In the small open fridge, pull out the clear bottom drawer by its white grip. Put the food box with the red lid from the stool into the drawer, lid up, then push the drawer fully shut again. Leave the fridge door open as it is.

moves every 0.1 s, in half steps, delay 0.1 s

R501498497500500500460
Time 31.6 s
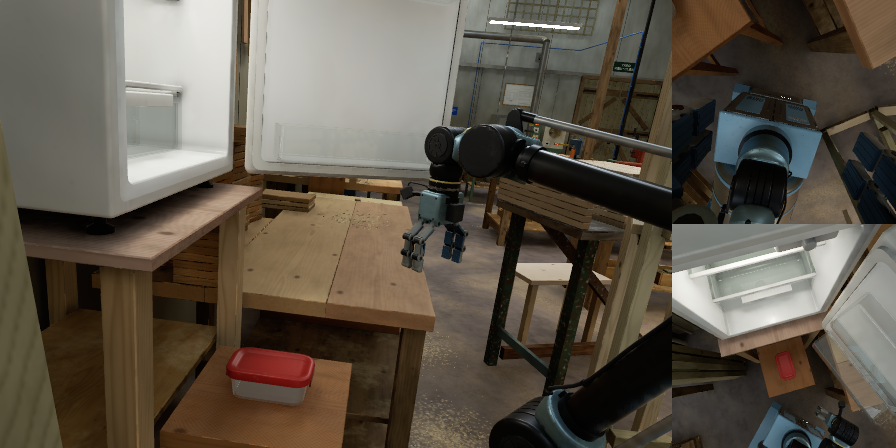C514 R559576481500600500577500563120

R488490496498502505460
R467478492496504512460
R441466487493508520460
R420454482492512529477
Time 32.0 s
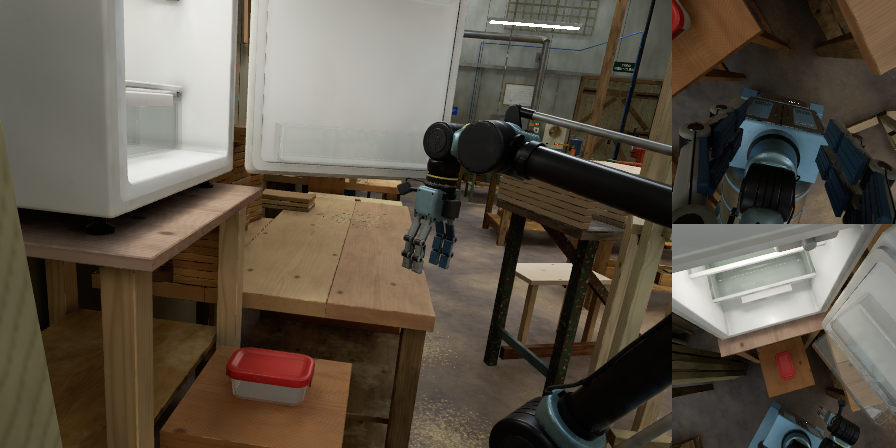C514 R553573480494600498579506561072

R407446481490514534500
R401442479489514537500
R401442479489514537500
R402442476489514537500
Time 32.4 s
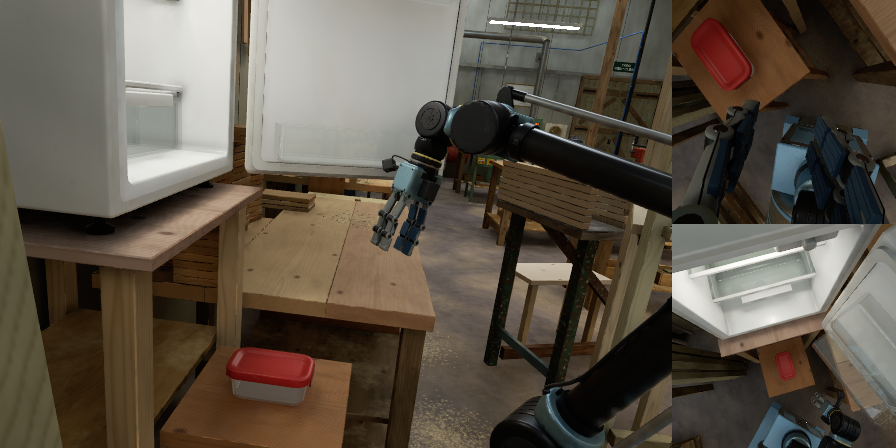C514 R533562477471595493580529552055

R403442478489514539500
R403442478489514539500
R405442477489514539500
R405440477489514539500
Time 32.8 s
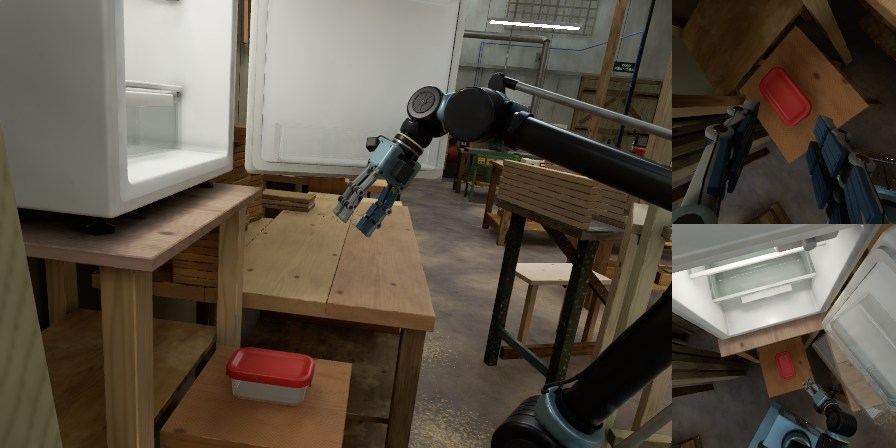C514 R512550472447584490575553541055

R405440477489514539500
R404442480489516539500
R402442481489516539500
R402440481489514539500
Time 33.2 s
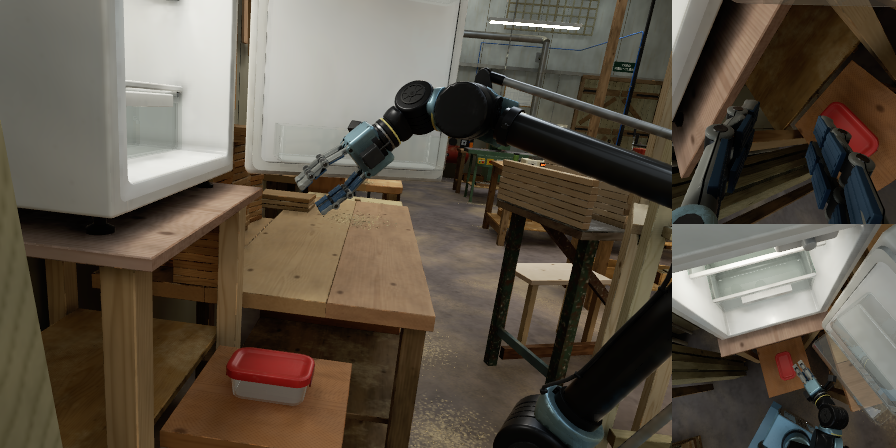C514 R491538468426566492562573528055

R402440481489514539500
R403440482489514539500
R401442483489514539500
R401442483489514539500
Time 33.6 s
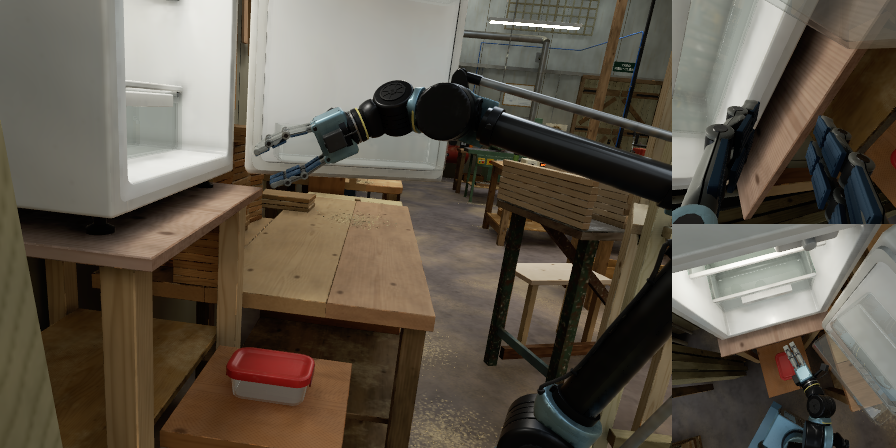C514 R470525465410544496543589516055

R403442482491514538500
R403440482491514538500
R405442482491512538500
R410446484491512536500
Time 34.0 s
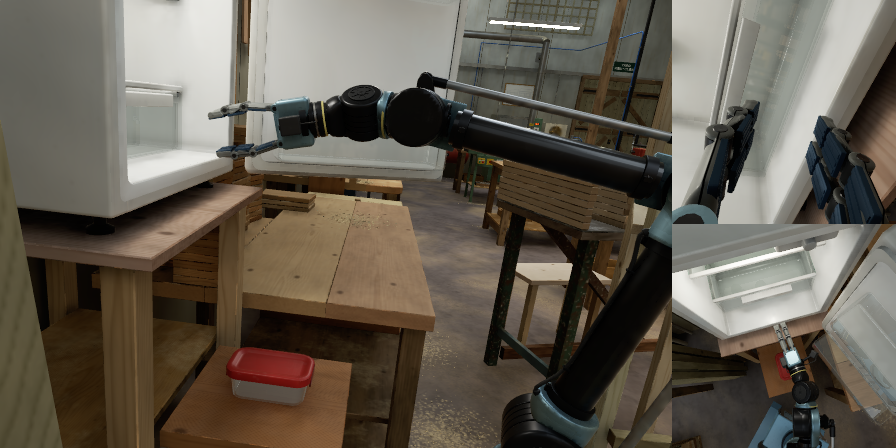C514 R448513462402519503519598506055

R428456485492510529500
R449468490494508522500
R472482494
R490492495
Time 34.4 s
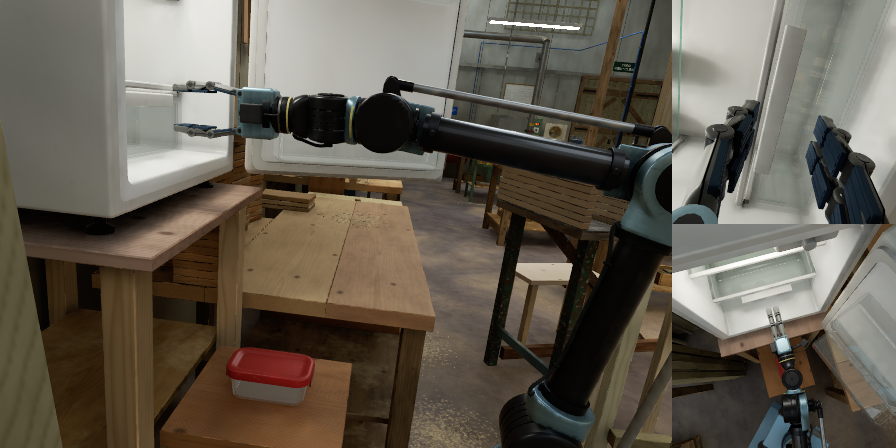C514 R434505460400501509501600500055

R500496496501500502500
hold
hold
hold
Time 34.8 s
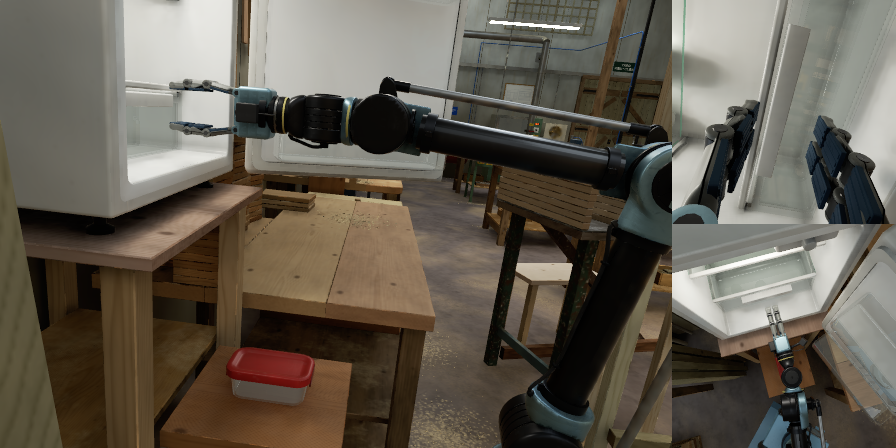C514 R433505459400501510501600500055

hold
hold
R502494495
hold
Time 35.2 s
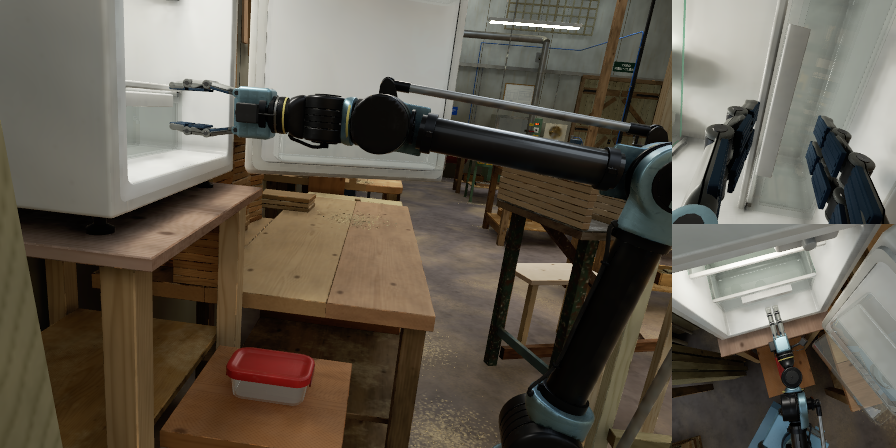C514 R433505460400501510501600500055

hold
hold
R480494497
R456492498
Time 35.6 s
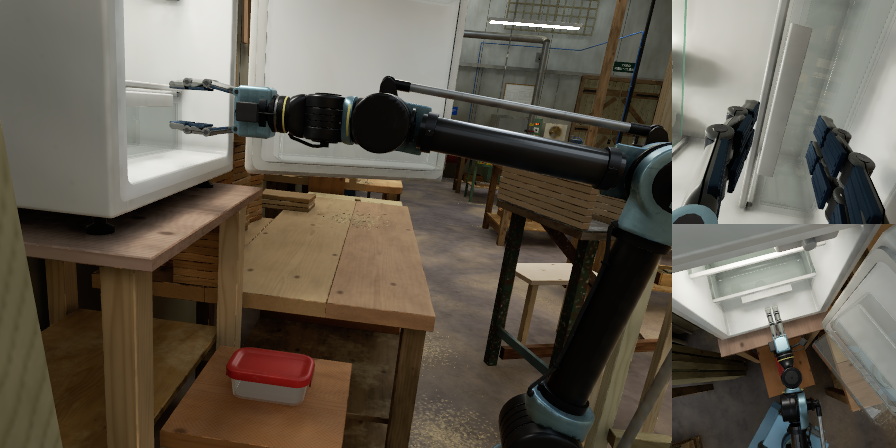C514 R433504459400500510501600500055

R444492499
R448494499
R453496501
R463496499
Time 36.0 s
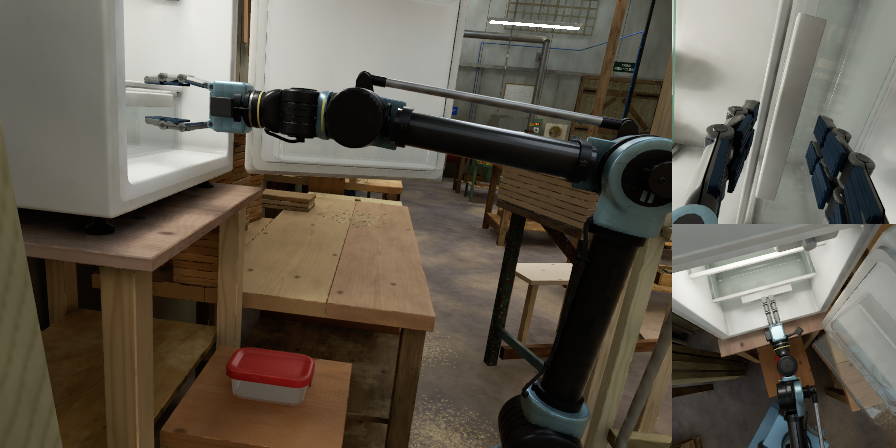C514 R422503460400501510501600500055

R480496499
hold
hold
R503498497501500502460
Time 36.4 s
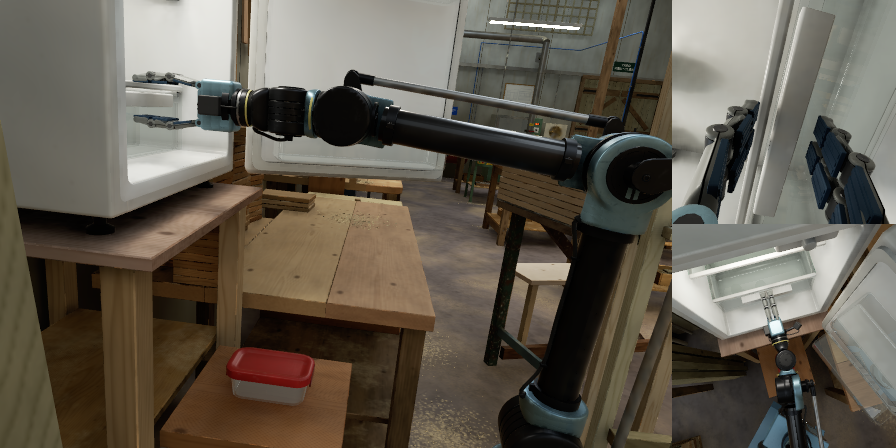C514 R418503460400501510501600500055

R503498497501500502460
R501498497500500500460
R501496497500500500460
hold
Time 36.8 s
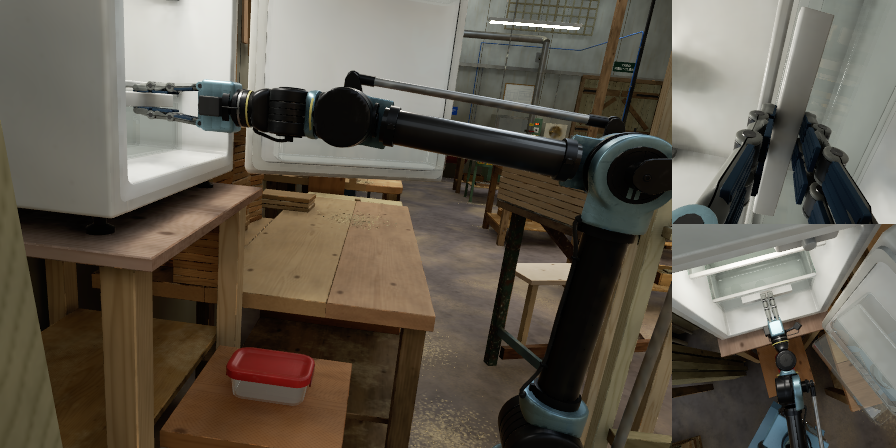C514 R418503460400500509500600500023

hold
R503496497
R521496494
R545496493
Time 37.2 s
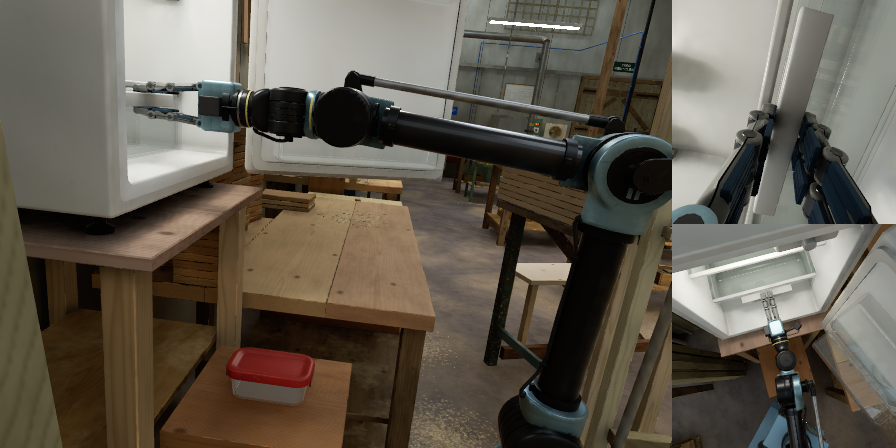C514 R418503460400500509500600500023

R573496489
R590496488
R600496486
R601496488
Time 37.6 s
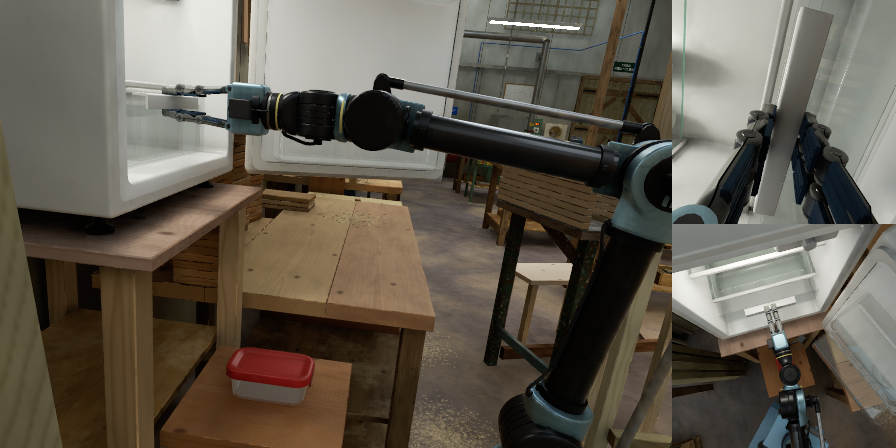C514 R433503458400500509500600500023

R601496488
R600496486
R594498489
R582498489
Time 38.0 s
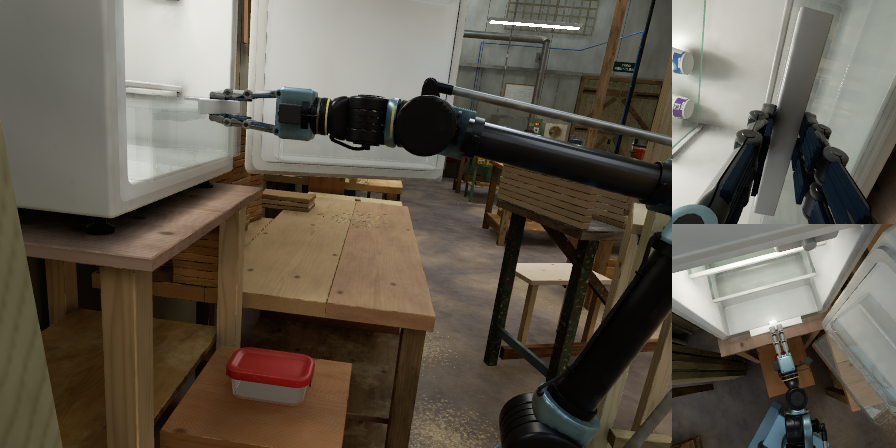C514 R454503456400500509500600500023

R561498491
R543498494
R522498496
hold
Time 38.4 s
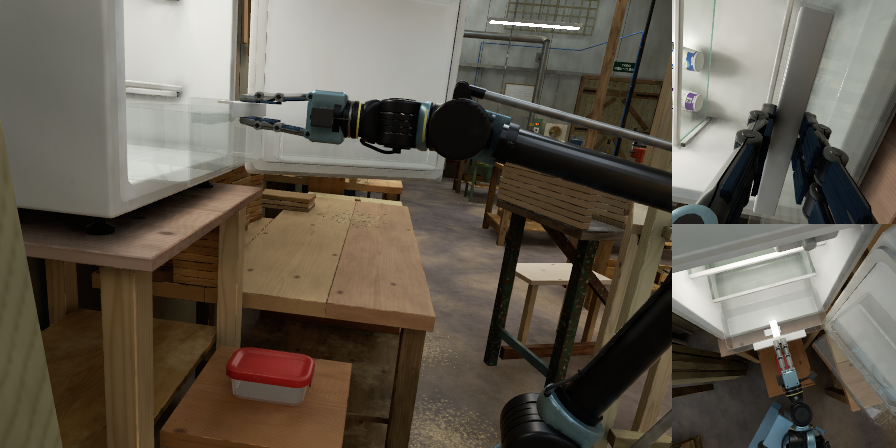C514 R466503455400500509500600500023

hold
R501498497500500500531
hold
hold
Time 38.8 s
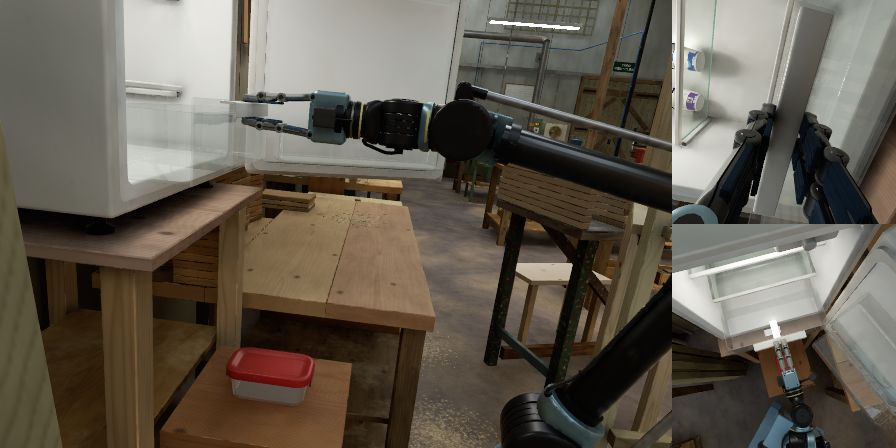C514 R466503455400499509499600500031

R501496497
R505496496
R522498496
R540500493502500499500
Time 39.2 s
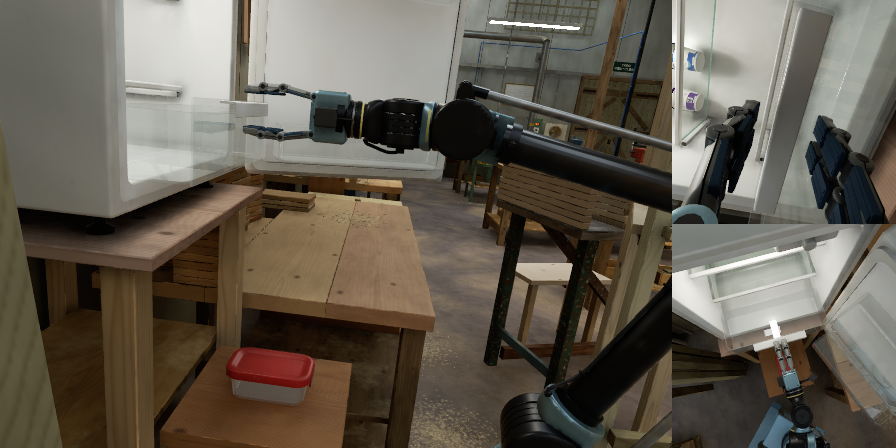C514 R467503455400500509500600500054

R546514492509498494500
R540534493514494492500
R531554492521488487500
R525568492526484483500
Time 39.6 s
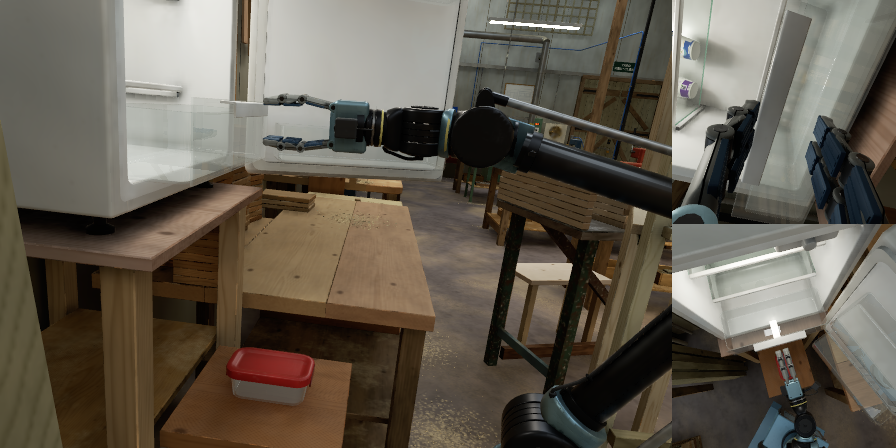C514 R476509454400503506504600507054

R522574496529484480500
R519574495529486480500
R517574495529484480500
R516574496529484480500
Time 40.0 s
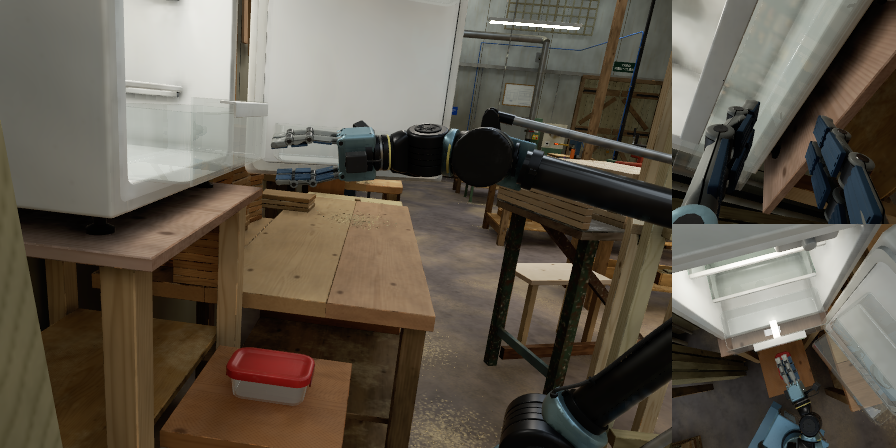C514 R480525454401516497515594529054

R516574496529484480500
R517572495529484480540
R517572495528484478540
R516574496528486478540
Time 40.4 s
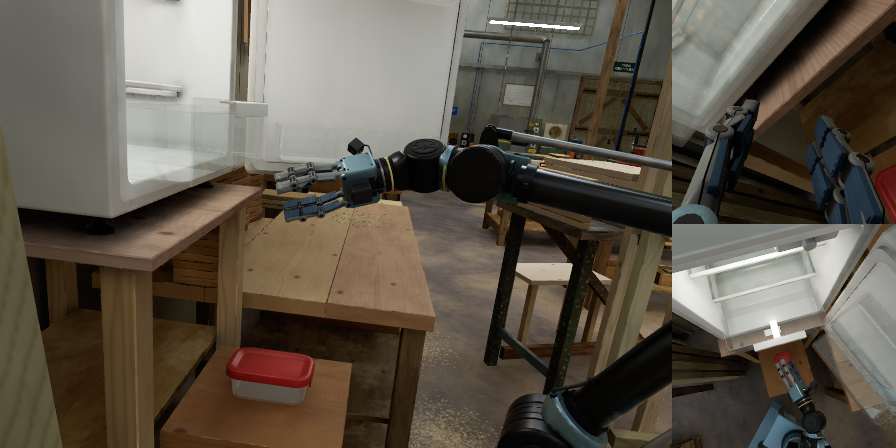C514 R484542453406531490522583551060

R516574496529486480540
R517574495529484480527
R516574496529484480500
R514574497529484480500
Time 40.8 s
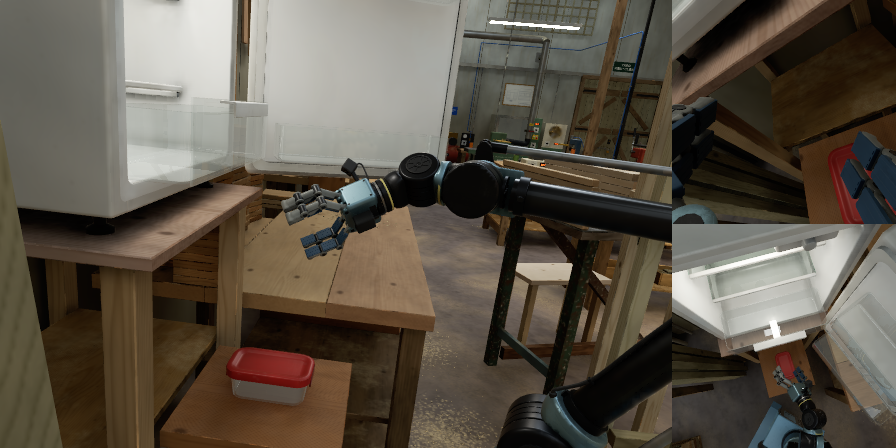C514 R487558453412547488526567570120

R516574496529484480500
R516574496528484478500
R516574496528486478500
R514574497529486480500
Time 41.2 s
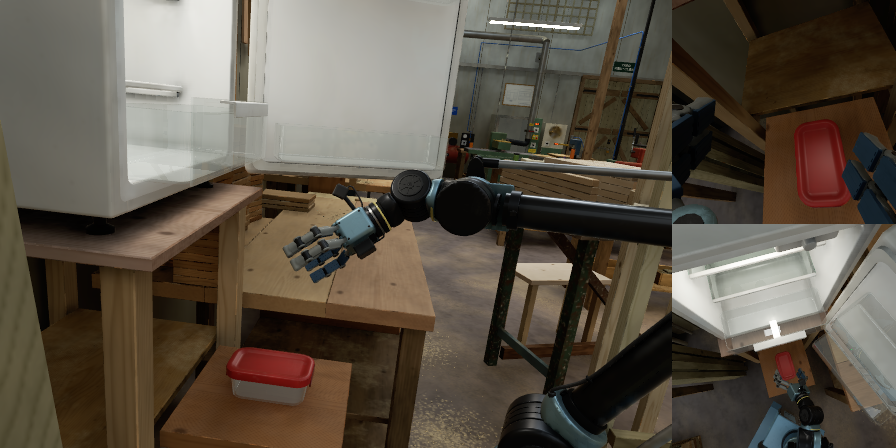C514 R490575453421561490525546585120

R514574497529484480500
R514576499529484480500
R514576499529484480500
R514578497529486480500
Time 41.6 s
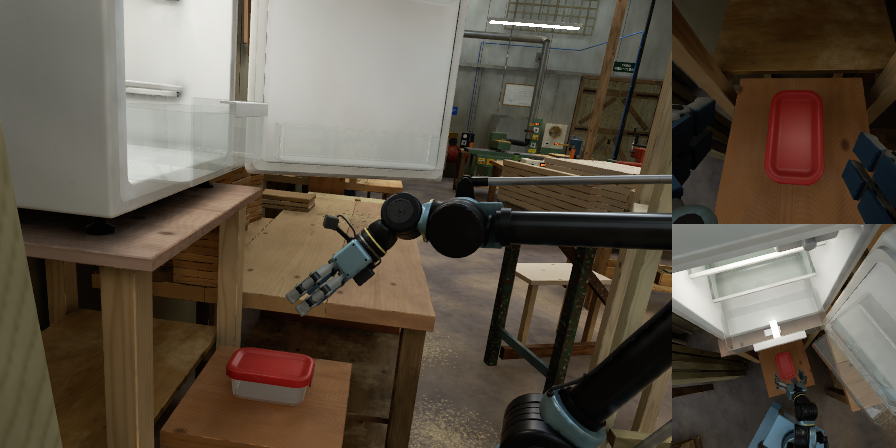C514 R492592453431573496519523595120

R509578496527486481500
R504576499523486482500
R497560499516492487500
R493540498510496492500
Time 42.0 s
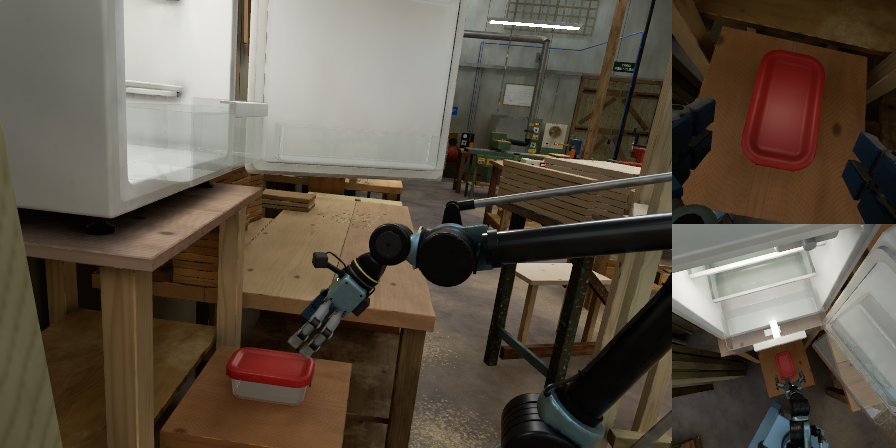C514 R493609453441581504510503599120

R495518498
hold
hold
R486514497
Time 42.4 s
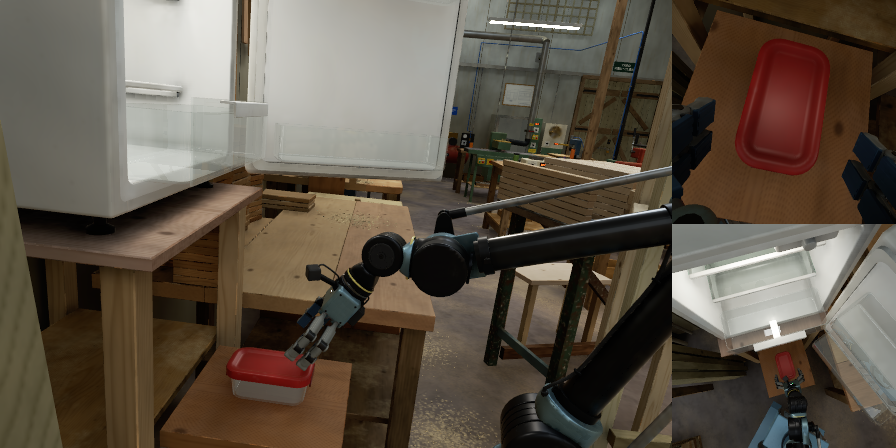C514 R492613453443582505509500600120

R469532497500502500500
R460542501
R461544500
R461546500
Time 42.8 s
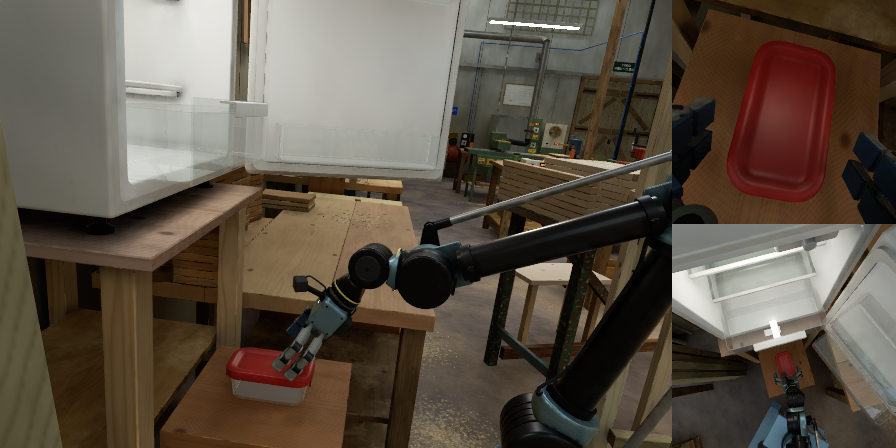C514 R486621453443582506510500599120

R466546501
R475538501
R481526501
R489512500
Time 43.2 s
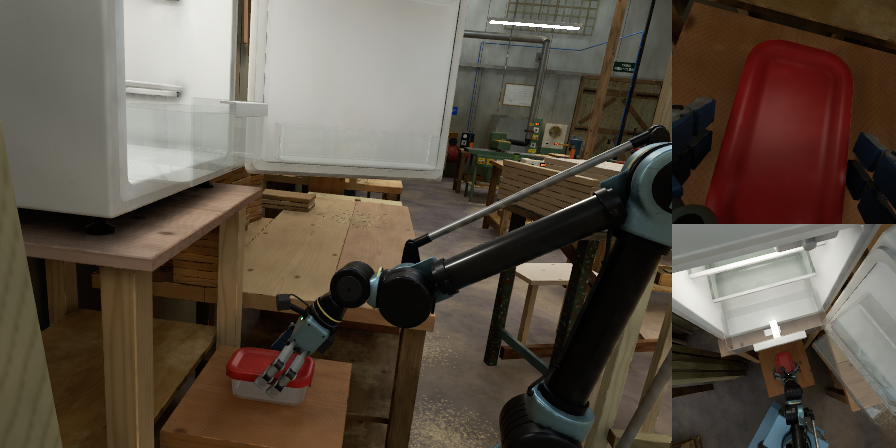C514 R479630454443582506510500599120

hold
hold
R503496497500500500460
R501496497500500500460
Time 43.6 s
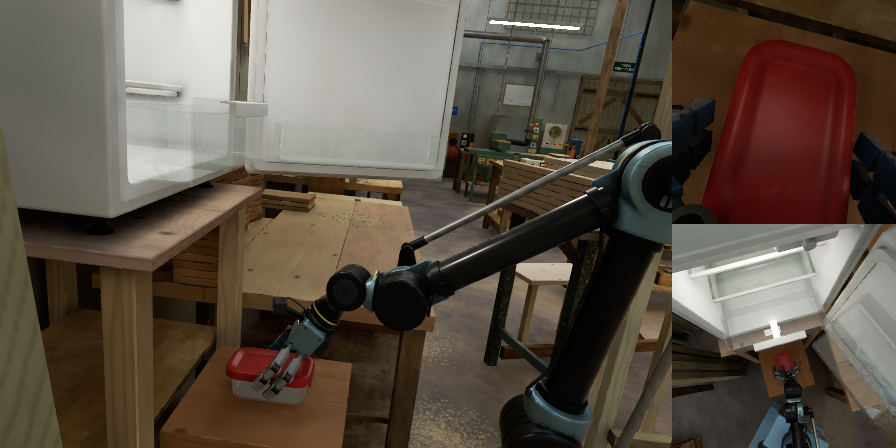C514 R478632454443582506510500599120

R501498497500500500460
R501498497500500500460
R501496497500502500490
R501476497500502500490
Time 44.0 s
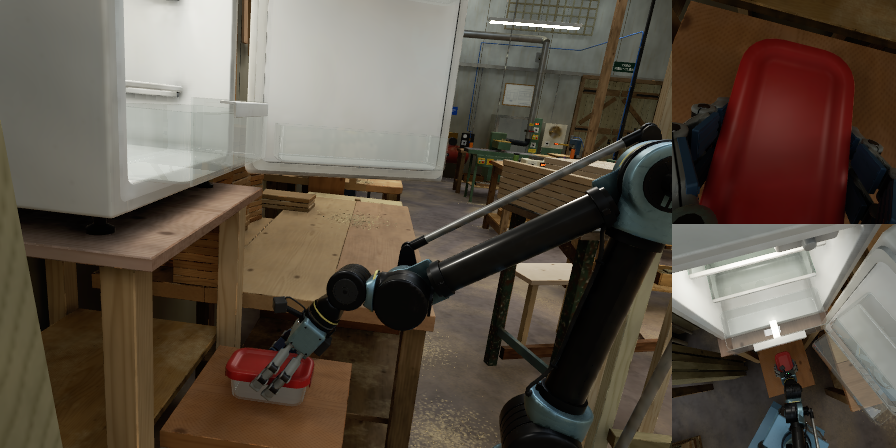C514 R478631454443582506510500599096

R504450499500502500490
R510424498500506500500
R513408499501510502500
R515398500501512502500
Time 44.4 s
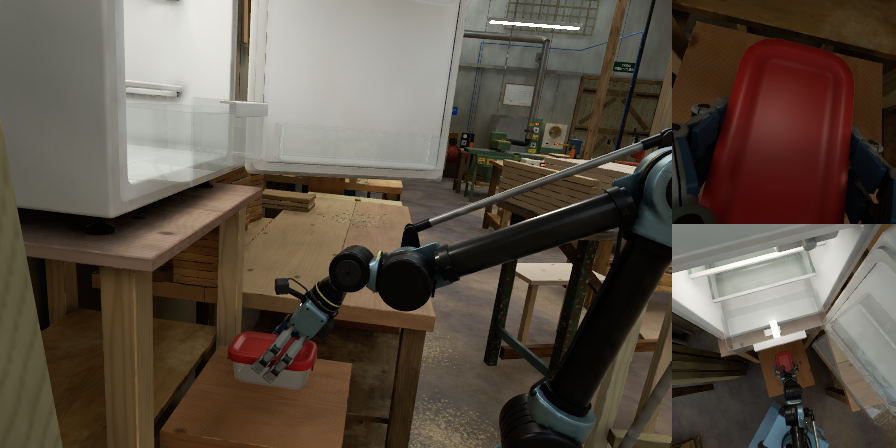C514 R479619454444582508514500599096

R518394502501514502500
R520392501501516502500
R520392501501518502500
R520394501500518500500
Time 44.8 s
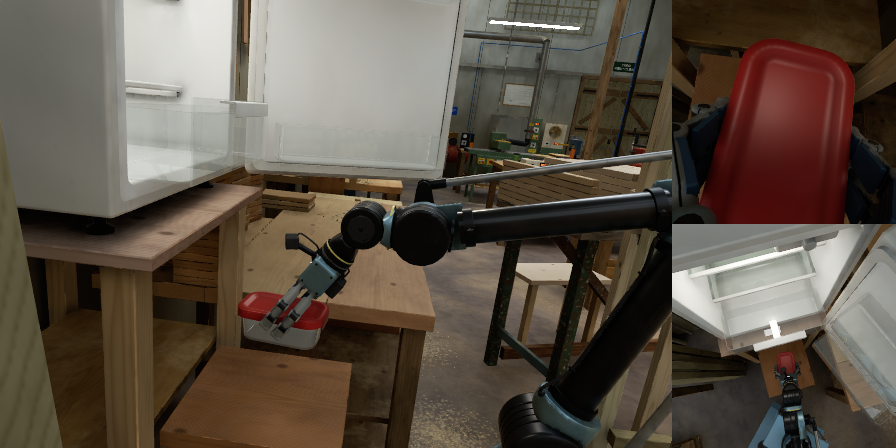C514 R483597455445582514525500597096

R520394501500518500500
R520392503501518502500
R519392503503520501500
R519394503503520501500
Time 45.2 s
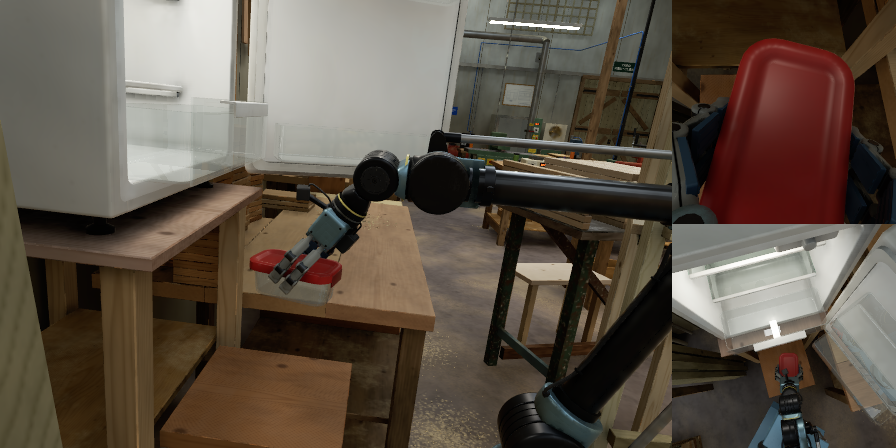C514 R487574456447582521538500593096

R518394502500520500500
R518392502501520502500
R517392504503520501500
R517392504503520501500
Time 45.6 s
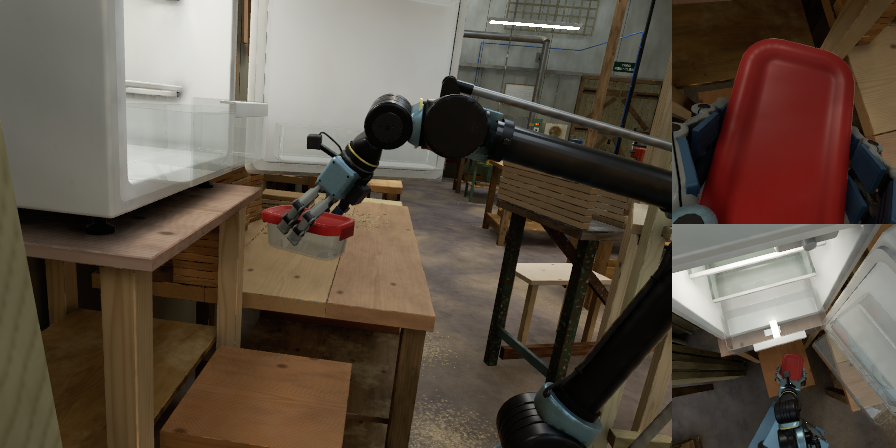C514 R491551457451582529551500586096

R514392503501522502500
R512392504501522502500
R509392505503522501500
R507392506503522501500
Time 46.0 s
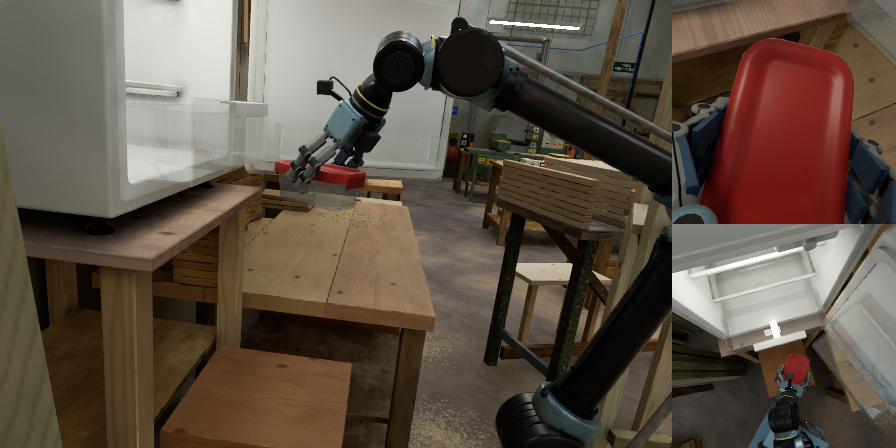C514 R495528459456582537564500577096

R503392507503522501500
R498392507503522503500
R490394508503524503500
R482400509504524505500
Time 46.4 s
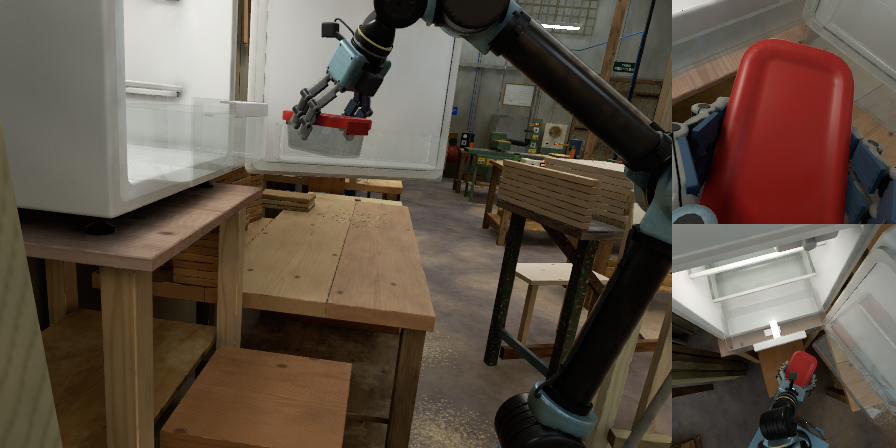C514 R495505461462581544576500565096

R473412508504520505500
R472436507504516505500
R476460505503510503500
R487480501
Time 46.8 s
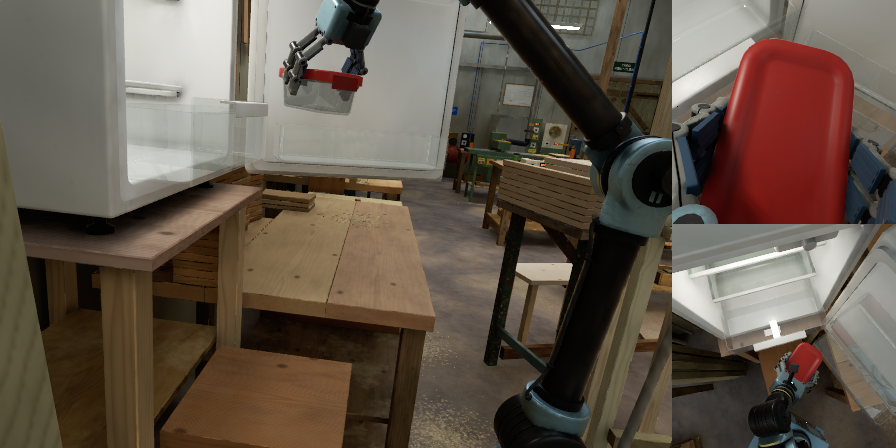C514 R490489463466579551584501554096

R495492498501502502500
hold
hold
hold
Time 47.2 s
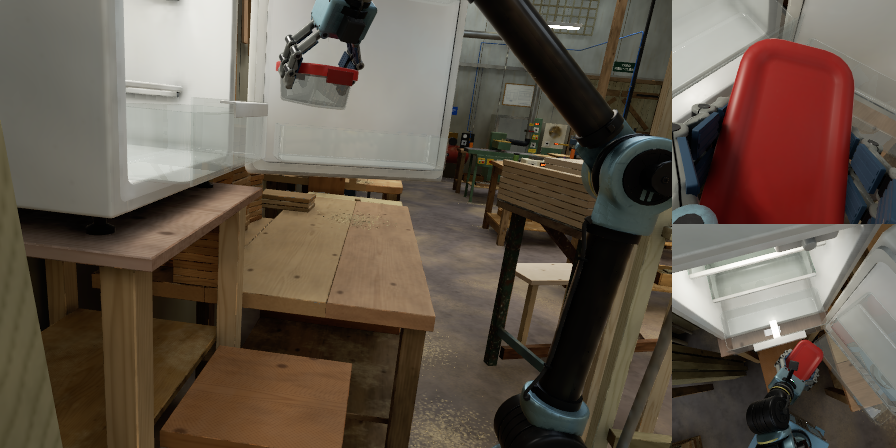C514 R489488464467579551585501553096

R485482500501504502500
R465466505501510504500
R440456511503514507500
R422454516504516511500
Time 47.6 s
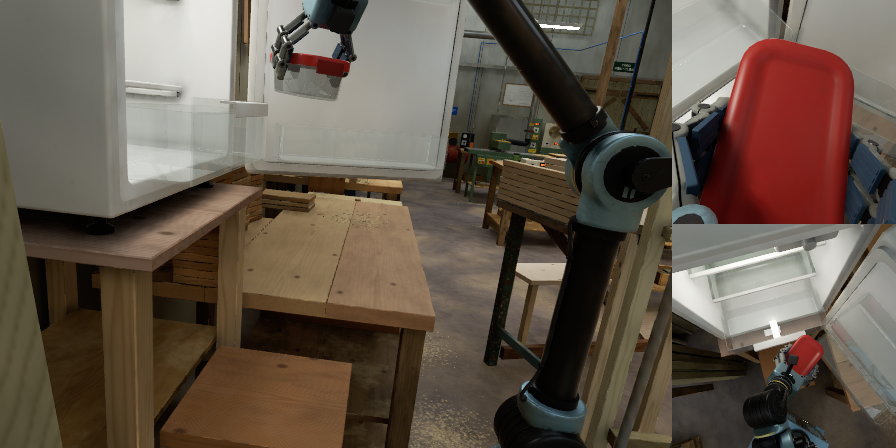C514 R484483465468578553587503549096

R406462518506518515500
R398474521508518516500
R396488519508516516500
R400502518507514517500
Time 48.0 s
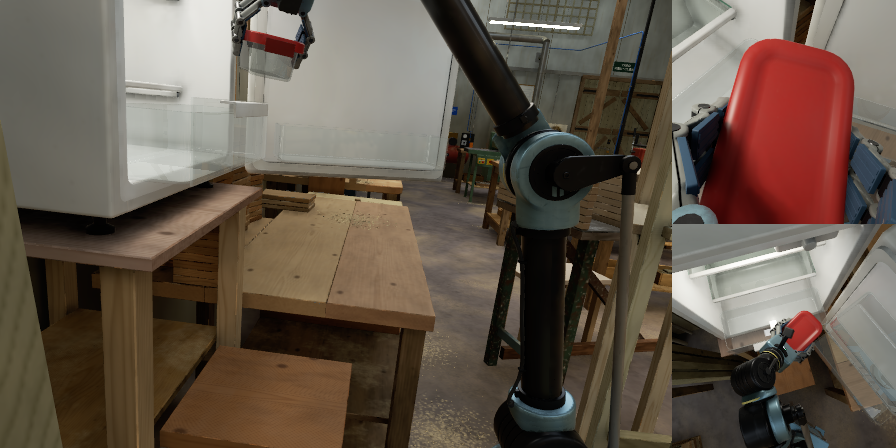C514 R464477470468573560592510537096

R413514515506512515500
R427524511504512511500
R441536508500514506500
R451550506496518500500
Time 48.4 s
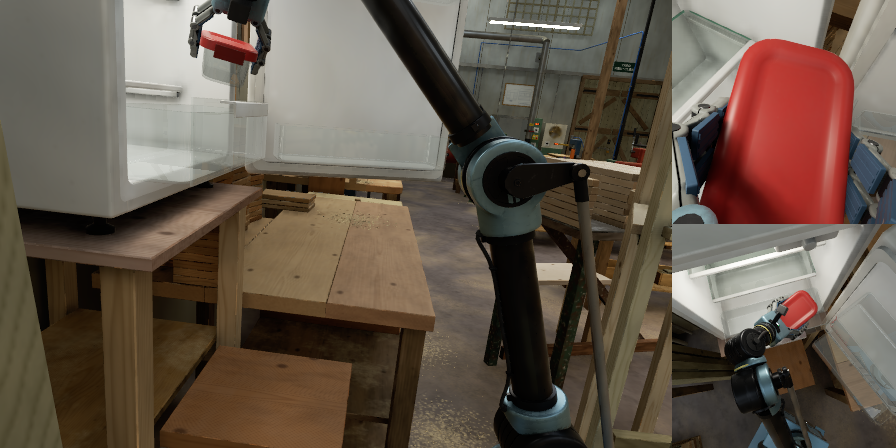C514 R446481473468568565594518528096

R465558503491518495500
R477560501490518491500
R488556498489518489500
R493552498489520489500
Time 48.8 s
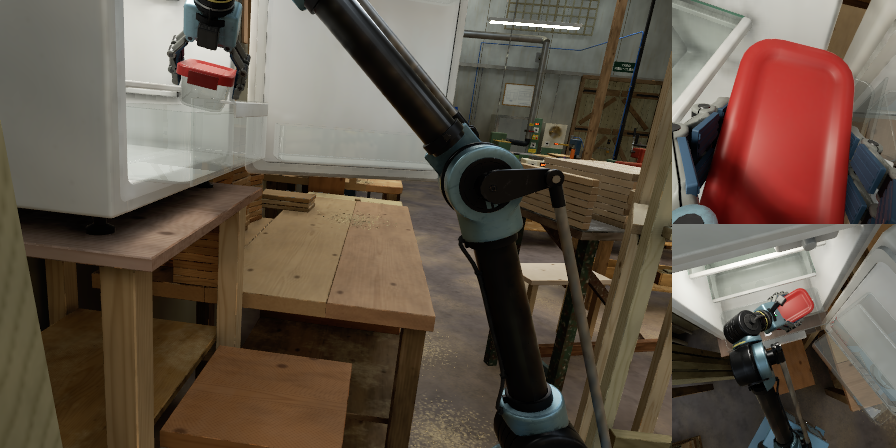C514 R439494475480573565598515514096

R499548496489520487500
R501548497490518487500
R505548496490518487500
R507546495491516488500
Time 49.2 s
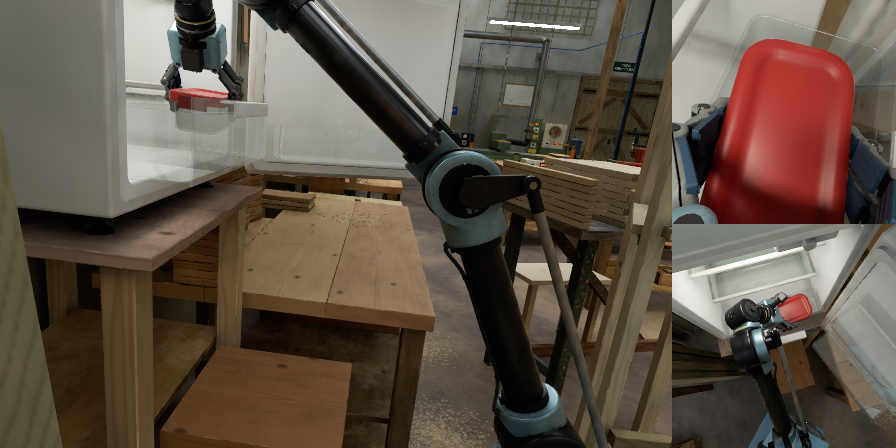C514 R438505475495579561600506499096

R507544495493512492500
R507542495496508495500
R505536496497504497500
R503526497
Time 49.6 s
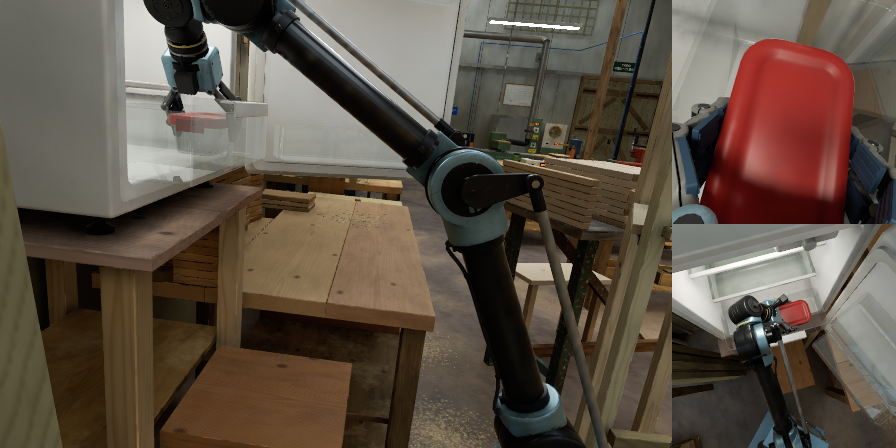C514 R439515475505581558600501491096

R501512497
hold
hold
hold
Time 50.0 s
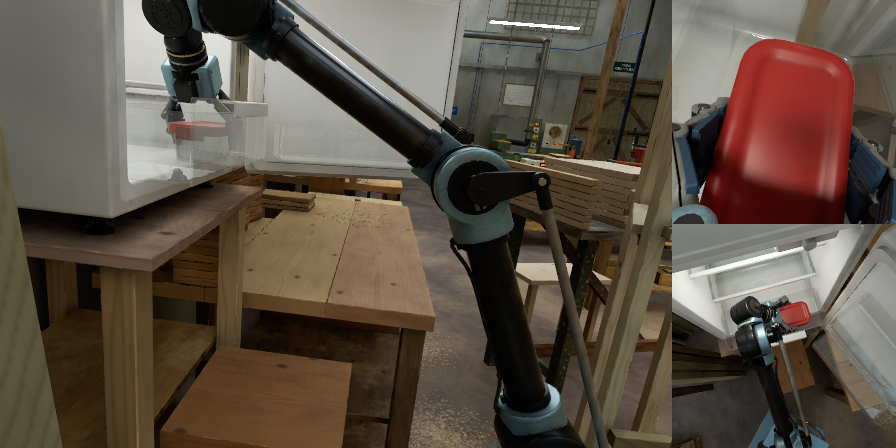C514 R439518475505582557600500491096

R501498497500502500510
R501498497500502500508
hold
hold
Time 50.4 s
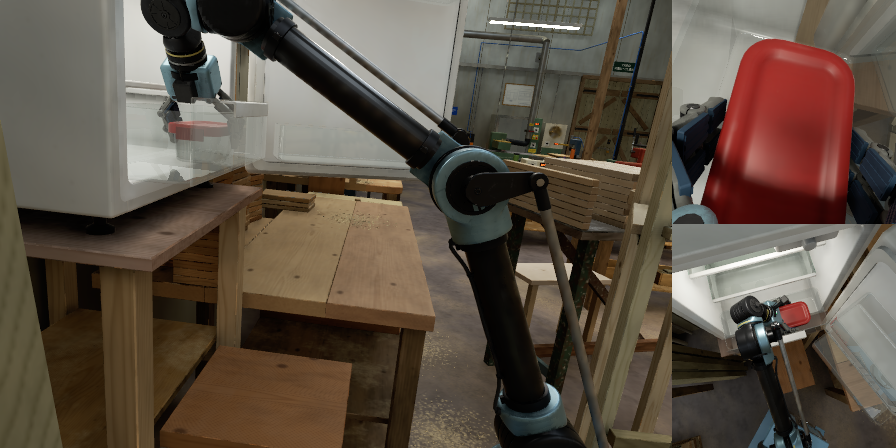C514 R439518475506582557599500490104

R501494497502500499500
R503476497508498499500
R501454497515498500500
R500438496520498503500
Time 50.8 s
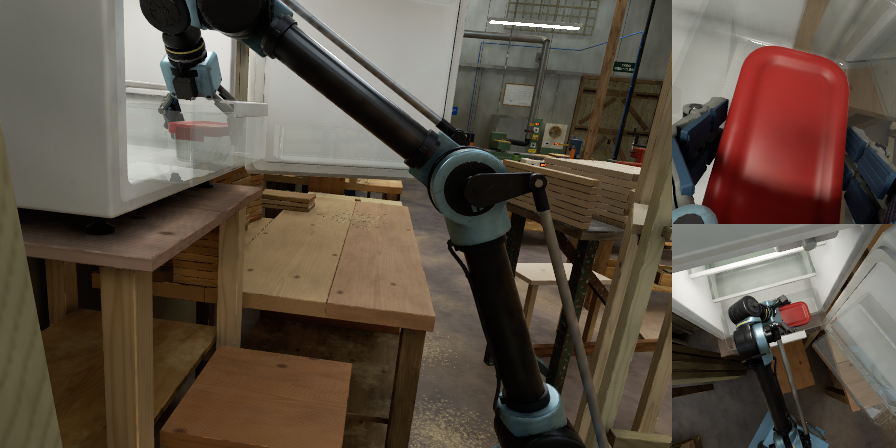C514 R439515475506580560600500491104

R499432496521498505500
R499428496520494512500
R496430495516490518500
R501428491510486526500
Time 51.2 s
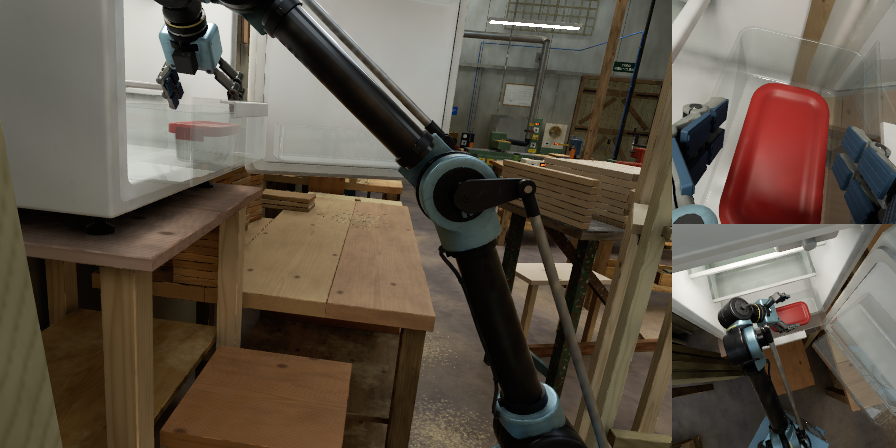C514 R439501474499571570600507494104

R506432489505482530500
R522436485498482533500
R534444482490482534460
R550456478485482532460
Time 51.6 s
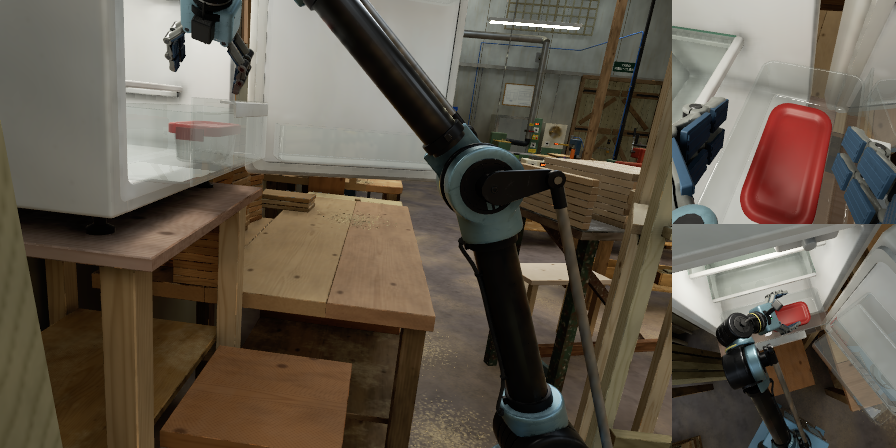C514 R441487472476568569596529505104

R558468477482484531460
R564482477478486530500
R566496476475484529500
R564508477474484527500
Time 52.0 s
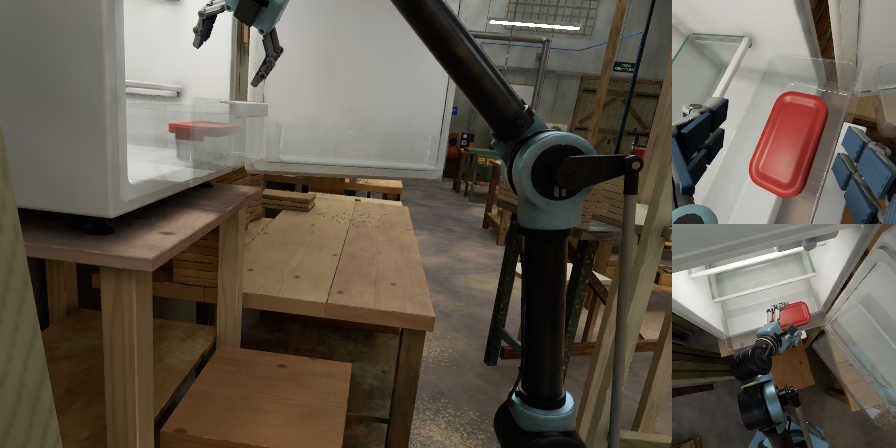C514 R453482468453569555586550510101

R563518480474486527460
R560528478474486527460
R560532477474486527460
R554538479473486525460
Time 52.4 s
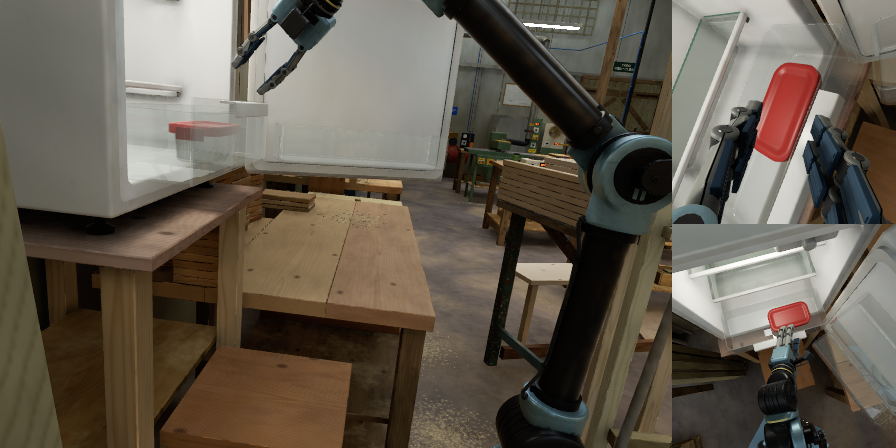C514 R465487464434566537573568508037

R548542481473486525475
R540546482475486525500
R534546482477486524500
R516540487480488521500
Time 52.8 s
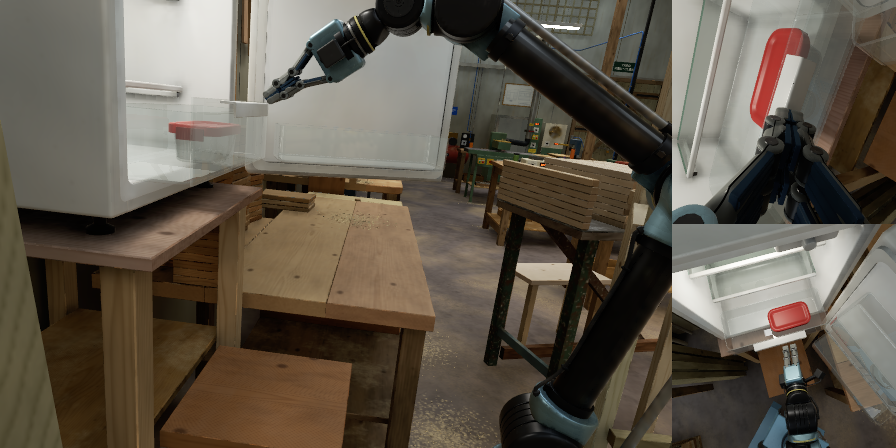C514 R474496461420557518558581500000

R498530490485492517500
R476516494490496508500
R463506498496498501500
R449500501
